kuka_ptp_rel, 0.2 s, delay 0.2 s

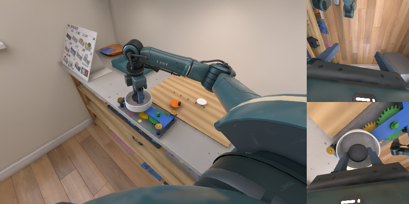R joints 72 46 -64 92 -103 103 142, 503 -259 85, 0 0 -100, -98 19 0, 57. L joints 111 76 -97 139 -77 95 -117, 290 269 150, 0 0 -100, 0 100 0, 110. Torso joints 341. Base. Head -36 42. Camera 97 -49 456, 60 -44 -67, -59 -81 0

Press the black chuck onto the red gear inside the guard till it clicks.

R: PTP_REL {A1 -0.32, A2 0.02, A3 -0.14, A4 -0.02, A5 -0.21, A6 -0.38, A7 -0.05}
R: GRIP(44.5)
